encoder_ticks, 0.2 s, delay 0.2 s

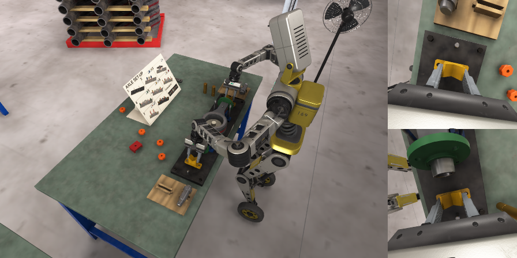R joints 71 51 -82 118 -96 73 -26, 374 -125 906, -1 30 -95, 100 2 -1, 44. L joints 105 79 -122 114 -108 83 129, 362 432 905, 0 29 -96, 100 2 0, 44. Torso joints 426. Base. Camera 33 1084 1933, 30 -60 -74, -89 -46 1
2850,2631,1113,3390,953,2884,1748,44,3248,2948,659,3342,819,2997,3510,44,426,0,0,2048

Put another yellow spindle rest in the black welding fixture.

2845,2632,1111,3387,948,2879,1744,34,3242,2944,658,3340,816,2990,3514,34,426,0,0,2048
